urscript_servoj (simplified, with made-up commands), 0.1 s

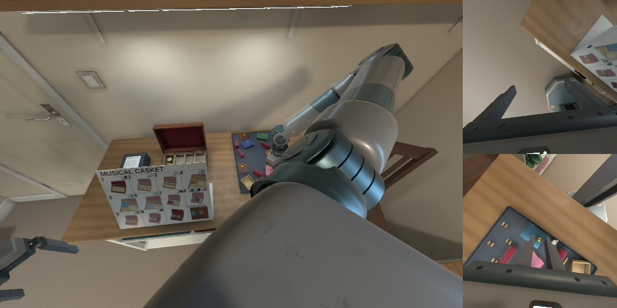R joints 28 95 -86 123 -106 52 47, 163 -518 62, -30 9 -95, 29 96 0, 26. L joints 114 -23 147 115 85 40 103, 529 288 190, 0 0 -100, 0 -100 0, 128. Torso joints 851. Base. Head -50 52. Camera 103 -61 769, 39 -47 -79, -77 -64 0
right: servoj([0.4964, 1.6629, -1.4958, 2.1511, -1.8473, 0.9146, 0.8288])
right: rq_move(204)
left: servoj([1.9946, -0.4084, 2.5603, 2.0021, 1.4759, 0.6977, 1.7941])
left: rq_move(0)
set_torso([0.851])
set_base([0.000, 0.000, 0.0000])
set_head([-0.8715, 0.9077])

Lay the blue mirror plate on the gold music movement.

right: servoj([0.4899, 1.6477, -1.5021, 2.1390, -1.8680, 0.9044, 0.8426])
set_base([0.000, 0.000, 0.0001])
